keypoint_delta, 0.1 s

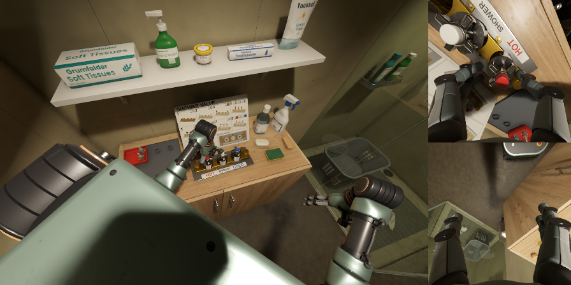R 434 648 137, 0 100 0, -85 0 53, 126, tips 0 -75 146, 12 74 147, -12 74 147. L -33 720 415, 0 100 0, -46 0 -89, 55, tips 0 37 145, 12 -36 147, -12 -35 147. Base. Head 32 54. Camera 1661, 0 81 59, 100 0 0

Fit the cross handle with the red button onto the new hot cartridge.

R500500500500500500500500500 L499482500499500496503500504t500500500i500500500m500499500 B500500500
